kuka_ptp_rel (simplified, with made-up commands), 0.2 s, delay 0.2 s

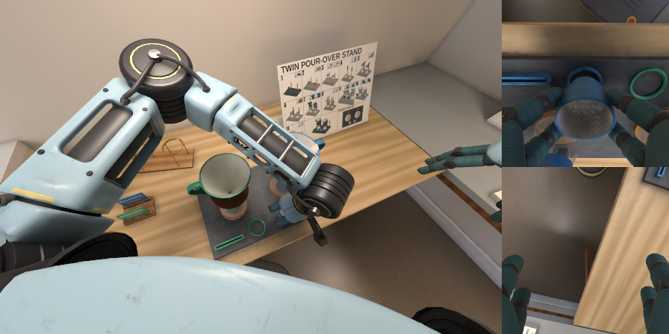R joints 93 90 -74 121 100 -106 -18, 363 -379 1021, 0 0 -100, 63 78 0, 112, tips 19 -66 131, 19 66 132, -19 66 132, -19 -66 131. L joints 100 -2 -106 111 -93 81 -123, 297 -57 868, 16 11 -98, -56 83 0, 38, tips 19 27 131, 19 -28 131, -19 -27 131, -19 28 131. Torso joints 655. Base. Head 12 57. Camera 121 12 1341, 53 11 -84, 20 -98 0

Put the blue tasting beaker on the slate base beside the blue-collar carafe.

R: GRIP(111.2)
L: PTP_REL {A1 0.01, A2 0.05, A3 -0.01, A4 0.02, A5 0.00, A6 -0.01, A7 -0.03}
L: GRIP(23.7)
